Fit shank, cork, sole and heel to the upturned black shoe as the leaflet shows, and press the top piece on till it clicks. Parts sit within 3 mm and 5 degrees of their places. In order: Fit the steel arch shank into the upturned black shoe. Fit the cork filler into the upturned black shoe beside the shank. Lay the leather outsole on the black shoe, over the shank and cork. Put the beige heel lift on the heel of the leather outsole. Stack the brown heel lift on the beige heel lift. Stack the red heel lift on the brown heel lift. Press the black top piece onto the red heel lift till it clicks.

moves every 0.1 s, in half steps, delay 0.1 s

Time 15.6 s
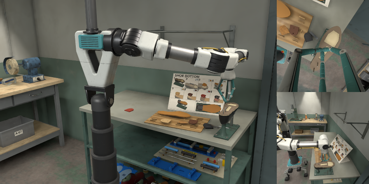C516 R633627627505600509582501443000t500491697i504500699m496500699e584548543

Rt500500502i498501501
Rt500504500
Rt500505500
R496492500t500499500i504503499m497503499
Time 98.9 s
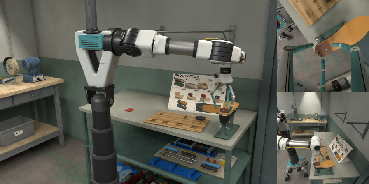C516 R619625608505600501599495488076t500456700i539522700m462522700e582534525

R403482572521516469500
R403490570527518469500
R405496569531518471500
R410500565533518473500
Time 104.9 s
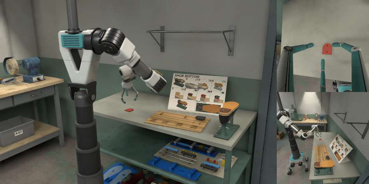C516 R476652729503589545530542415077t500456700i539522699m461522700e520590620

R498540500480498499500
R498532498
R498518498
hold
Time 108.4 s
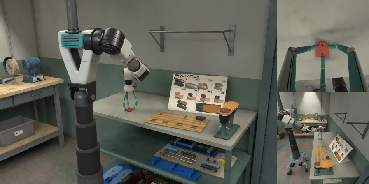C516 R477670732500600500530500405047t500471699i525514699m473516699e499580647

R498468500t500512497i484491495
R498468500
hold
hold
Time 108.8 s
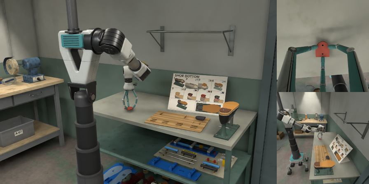C516 R477666732500600500530500405046t500472699i524514699m473516699e500579647

hold
hold
R506486490
R517474481502502500500
R535462463508508498500
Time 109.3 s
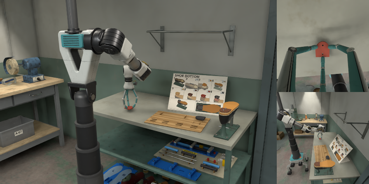C516 R478664731500600500530500405046t500472699i524514699m473516699e503579645

R550458446516518499500e583530419
R563456432522526499500
R567458426528532499500
R565460428532536497500
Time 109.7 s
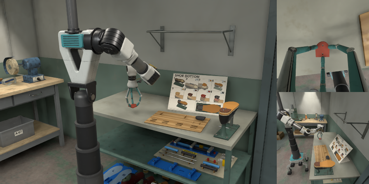C516 R488657722502599512517511402046t500472699i524514699m473516699e518584629

R559464432532536497500
R552466436532536497500
R550470440532536499500
R550470442532538499500
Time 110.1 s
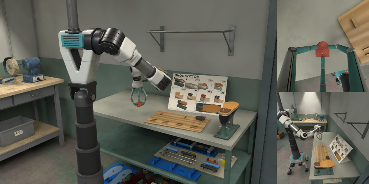C516 R499652712508595530497531405046t500472699i524514699m473516699e530587609

R550472442532538501500
R550472444530538501500
R548472444528538503500
R548472446528540505500
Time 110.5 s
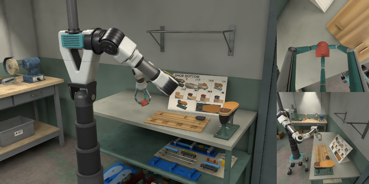C516 R509647704515588545475547415046t500472699i524514699m473516699e537588591

R548472444528542505500
R550472444526542507500
R550470444522542509500
R552468446518544513500
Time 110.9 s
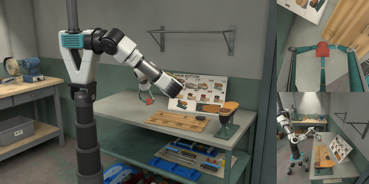C516 R518642695523582553454557432046t500472699i524514699m473516699e539587576

R554468446513544515500
R554468448509546516500
R554468448509544516500
R552468448509546516500
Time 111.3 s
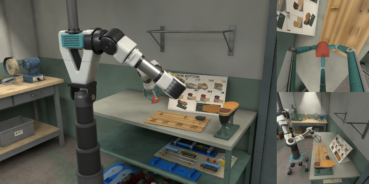C516 R528637686529580552433556451046t500472699i524514699m473516699e541584566

R550468448509546516500
R552468448509546516500
R550468450511544516500
R552470448511544516500
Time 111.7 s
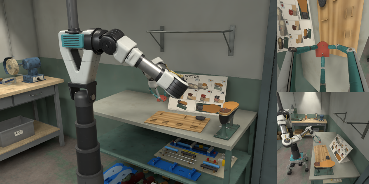C516 R538632677535581548417550475046t500472699i524514699m473516699e543580558

R550468450511546516500
R552468450513546515500
R552468450513546515500
R552468448514546513500
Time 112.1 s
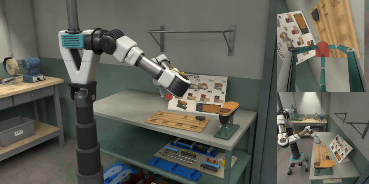C516 R548627668539581544410543502046t500472699i524514699m473516699e544576551

R552466448514546513500
R552466448512546510500
R554466448512546510500
R554464448512548508500
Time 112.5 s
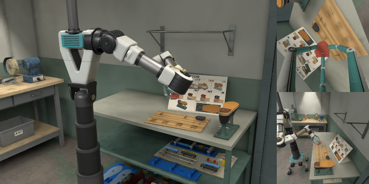C516 R558621659544581539411535529046t500472699i524514699m473516699e544571544

R556464446512548506500
R556462444512548506500
R558462442512548506500
R562460440512548504500
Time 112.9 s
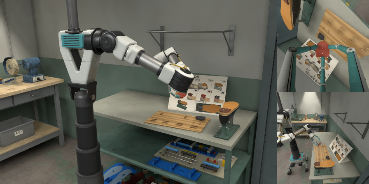C516 R569616649551580531422528555046t500472699i524514699m473516699e544567539

R564460438514548505500
R568458434516546505500
R571456431518546505500
R577452427520544505500
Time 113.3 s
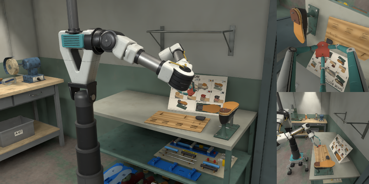C516 R581609638555580524439519577046t500472699i524514699m473516699e543564532

R579450423522542505500
R575454427520536505500
R564462434516528505500
R542484458512520502500
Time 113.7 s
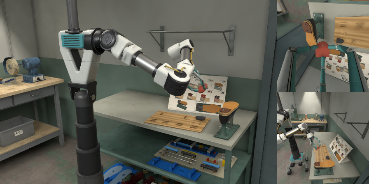C516 R594602626557579521457507590046t500472699i524514699m473516699e536568526

R517504481508512502500
R500512498
hold
hold
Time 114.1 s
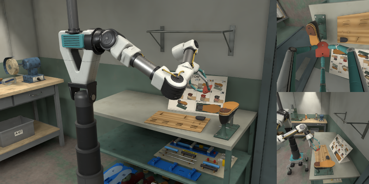C516 R597603623557579521462503592046t500472699i524514699m473516699e534571525

hold
hold
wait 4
B500497500
B498487500
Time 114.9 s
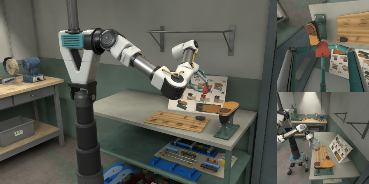C516 R597603623557579521462503592046t500472699i524514699m473516699e535571525

B496473500
B494460500
B493452500
B493450500
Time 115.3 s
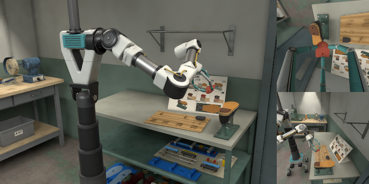C516 R605602617558579521462504592046t500472699i524514699m473516699e546571516

B494454499
B495464499
B496478500
hold
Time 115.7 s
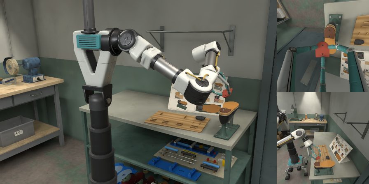C516 R624604604557580521462502592046t500472699i524514699m473516699e560571507

hold
hold
hold
hold
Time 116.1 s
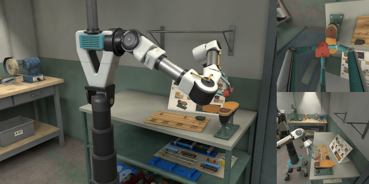C516 R620602606558579521462504592046t500472699i524514699m473516699e560571507

hold
R506506494500500502500 B500500500
R502508496500500504500
R500516500495500514500
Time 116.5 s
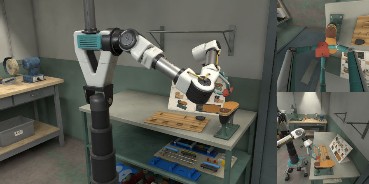C516 R622603605557580521462503592046t500472699i524514699m473516699e559571507

R502522502491500526500
R508530502487500536500
R510532502486500542500
R510530500486500544500
